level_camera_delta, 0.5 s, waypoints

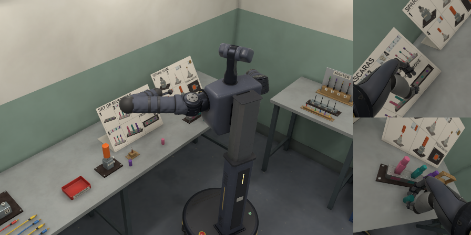R 201 1458 2012, 0 100 0, -37 0 93, 15, tips 15 30 125, 24 60 126, 6 61 126, -10 40 66, -21 39 59. L -151 1325 1889, 1 100 0, 45 0 -89, 31, tips 15 -24 125, 24 -70 125, 7 -70 125, -10 -41 66, -22 -39 60. Base. Camera 1494, 0 59 81, 100 0 0

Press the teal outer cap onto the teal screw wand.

R498480502500501500485t502523491i497486495m499489495r500500495l501501495 L500500500t499500500i500500500m500500500r500500499l500500500 B500500500
